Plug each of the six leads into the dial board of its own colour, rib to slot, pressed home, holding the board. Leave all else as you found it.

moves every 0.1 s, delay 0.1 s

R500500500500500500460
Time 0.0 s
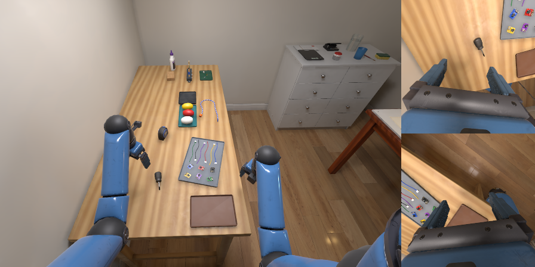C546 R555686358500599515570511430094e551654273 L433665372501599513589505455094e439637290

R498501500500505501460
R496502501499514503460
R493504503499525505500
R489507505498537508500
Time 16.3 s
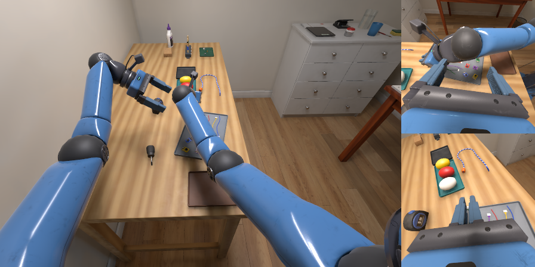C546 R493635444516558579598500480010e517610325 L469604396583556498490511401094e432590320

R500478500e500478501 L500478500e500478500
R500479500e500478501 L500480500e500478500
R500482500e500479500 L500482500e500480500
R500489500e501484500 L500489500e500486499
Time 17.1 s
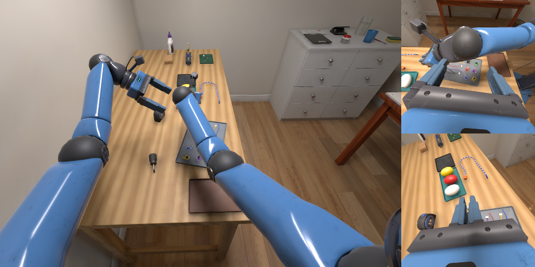C546 R493636444516559579598500480010e517609325 L469605396583556498490511401094e432589320

L501498499
hold
hold
hold
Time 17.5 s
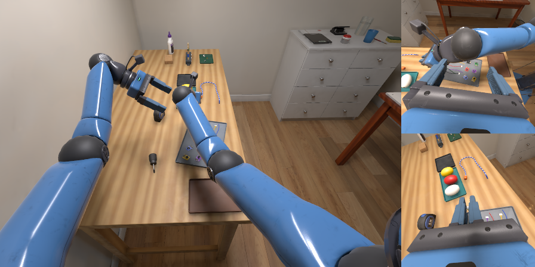C546 R493635444516558580598500480010e517609325 L470605396583556498490511401094e432589320

R500499495494502508500 L497508501501500500460
R498498489487504517500 L495517502501499499460
R493497481480505527500 L492527504502497499460
R488495474473505536500 L491533505503496500500
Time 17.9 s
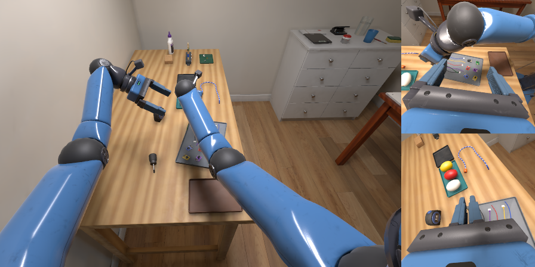C546 R492635441508570571596515475010e518608326 L468610397583555499491512401094e431591320

R484494470468505540500 L492529504502497500460
R482493467466505540500 L494520502501498500460
R481493463465508538500 L497510501501499500465
R480493460464512535500
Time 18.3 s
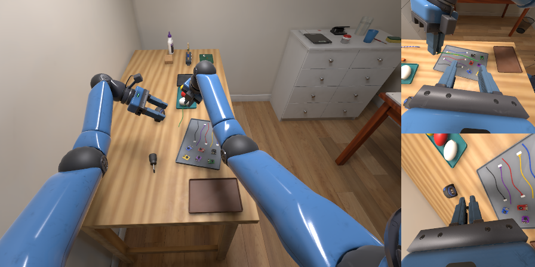C546 R485633427464587533572549451010e526602332 L465622398583555504495514401043e429596317

R479495459465519528500
R480497459467525520500
R480501461472530512500
R483503465477531506500
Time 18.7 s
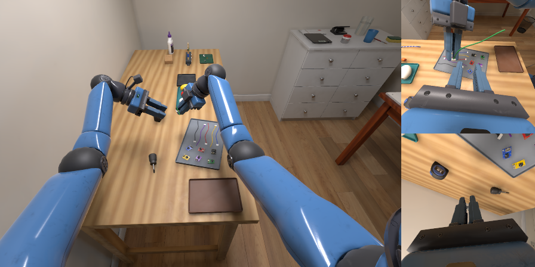C546 R476631410438578509531535412010e531607331 L465622398583555504495515401028e429597317

R487503473484527503500
R492502482490519501500
R497501492495510500500
R499501498498503500500
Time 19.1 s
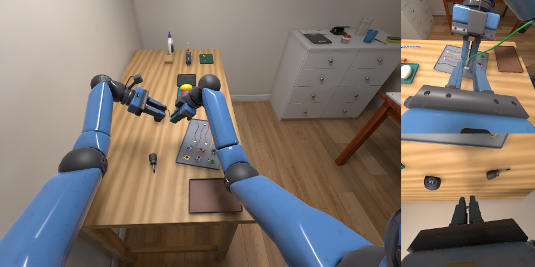C546 R471632400439578515497516401010e529620322 L465621398583555504495515401028e429597318

hold
hold
L501501499500500500496
L506504499500499500500
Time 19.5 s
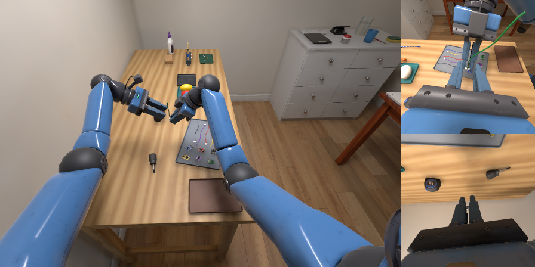C546 R471633400439578514496515401010e528620322 L465622398583555504495515401028e429597317

L511508500500499500490
L511510500
L509508500
L507505500
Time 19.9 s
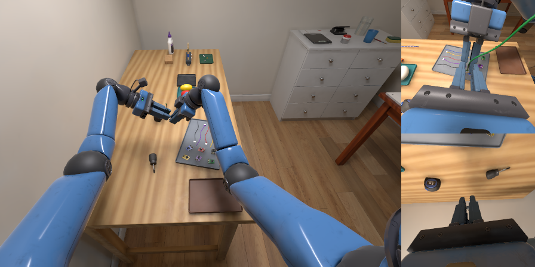C546 R471633400439578515496515401010e528620322 L469625398583555505496515401018e431599317

L504503500
L501502500
hold
hold
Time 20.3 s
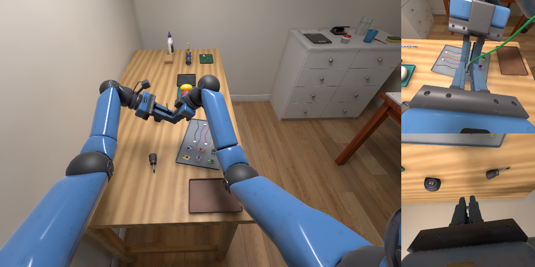C546 R471633400439578515496515401010e528620322 L470627399583555505496515401018e432600317

hold
hold
L500499499500500500489
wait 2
L500500500
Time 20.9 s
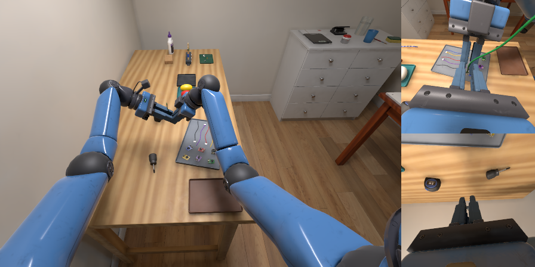C546 R471633400439578515496515401010e528620322 L470626399583555505496515401014e432600317

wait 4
R500499500500500500511
hold
hold
hold
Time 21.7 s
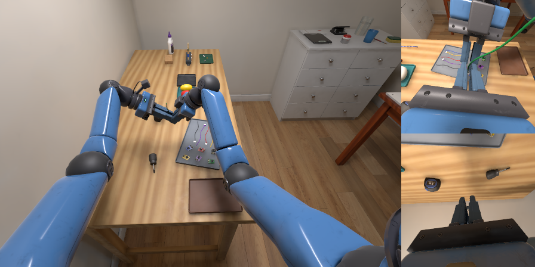C546 R471633400439578514496515401010e528620322 L470627399583555505496515401011e432600317

hold
hold
R503500499
R507502499
R511504499499501500500
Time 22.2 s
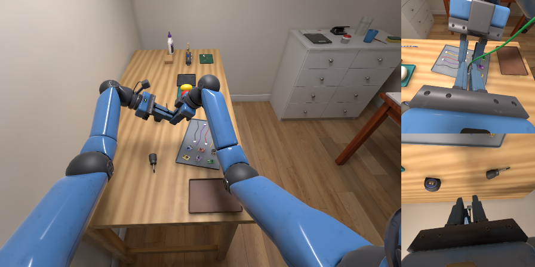C546 R471632400439578515496515401021e528620322 L470627399583555505496515401011e432600317

R516506499498503501500
R520509496493508502508
R520512492484516504500
R519515488476524507500
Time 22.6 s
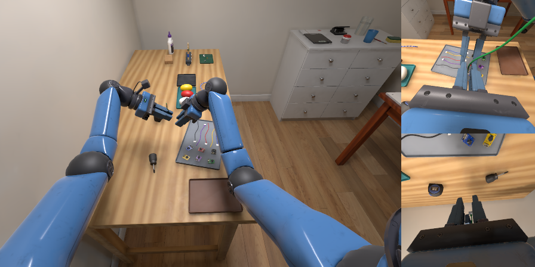C546 R478635399439578514489510401021e532624320 L470627399583555505496515401011e432600317

R520516485471530508500
R520517484467532508500
R519516485466533508500
R519515485466533508500
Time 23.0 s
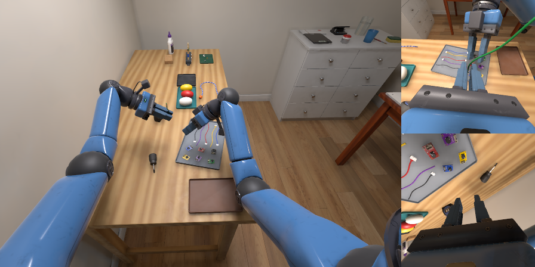C546 R487642393435575509451467420029e538630315 L470627399583555505496515401011e432600317

R518515485465532508500
R518514487464531507500 L505504497499500500500
R518514489464531507500 L512511494
R518514489464531507500 L523522488498499499500
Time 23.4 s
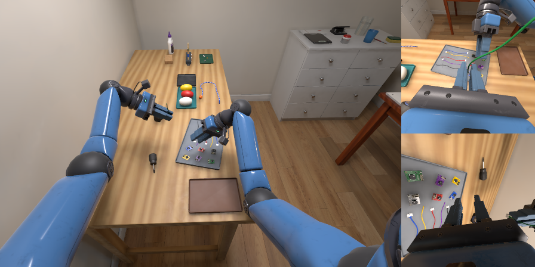C546 R495649387429570503430431480029e544636310 L471627398583555505496514401011e433601316

R519514490463530506500 L534533482496499499500
R519514491463529506500 L541540478495499499500
R519514491463529506500 L544541476495499499500
R520514492462528506500 L544541476495498499500
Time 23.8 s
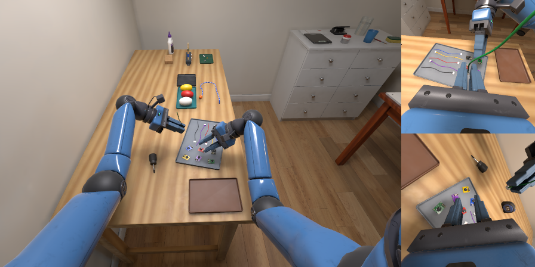C546 R503656382423564500445433550029e549640305 L485641391584555503497509400011e440615310

R521515493461528506500 L542541477495498499500
R519515495463526506500 L536536480495499499500
R516516495466522506500 L526526485497499499500
R510516496474517504500 L515515491
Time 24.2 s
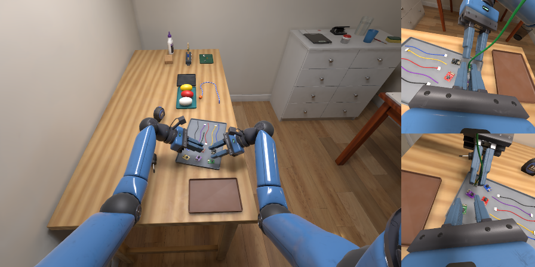C546 R512662379417556499482474595029e554642301 L503658381584553500500501400011e448626301

R504512498485510502500 L505506496499500500500
R500507499493504501500
hold
L500499500
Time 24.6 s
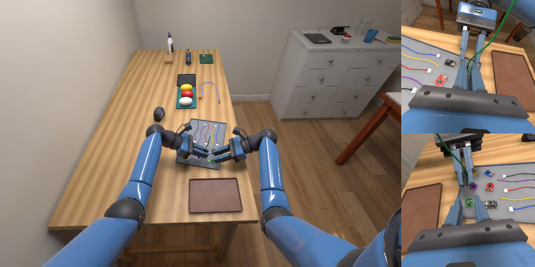C546 R514668378414551499499501600029e555643299 L507663379585553500500500400011e450628299

R500500500
hold
hold
hold
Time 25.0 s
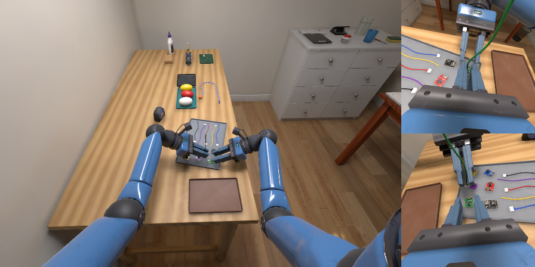C546 R514668378414551499499501600029e555643299 L507662379585553500500500400011e450628299

R497504499501500500500
R495508498
R496509499
R498507500
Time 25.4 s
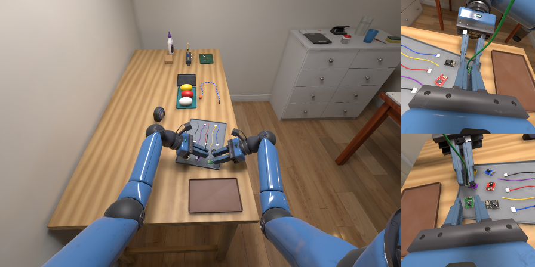C546 R513670378414551499499500600029e555644299 L507662379585553500500500400011e450628299

R499504500
R499502500
R500501500
hold
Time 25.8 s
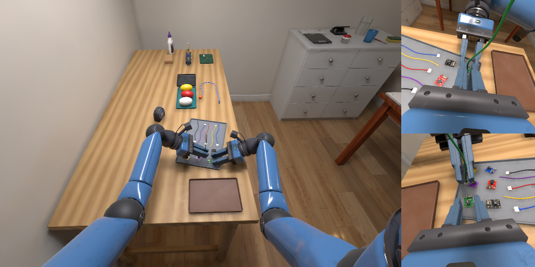C546 R513672378414551499499500600029e555644299 L507662379585553500500500400011e450628299

hold
R500500499500501500470
hold
hold
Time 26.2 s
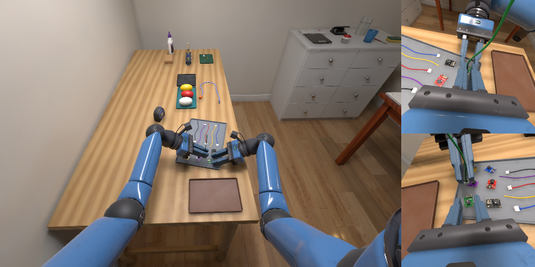C546 R513672378414551500500500600028e555644298 L507662379585553500500500400011e450628299

hold
L501500500
L503503500
L506506500
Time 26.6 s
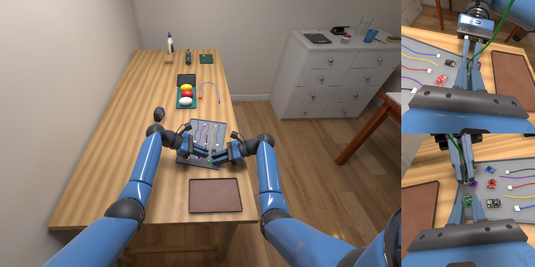C546 R513672378414551500500500600020e555644298 L507663379585553500500500400011e450628299

L507509499
L507510499
L505508500
L502505500
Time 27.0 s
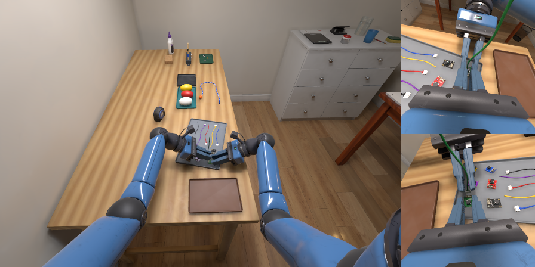C546 R513672378414551500500500600020e555644298 L510667379585553500500500400011e451627300

hold
hold
hold
L500500499
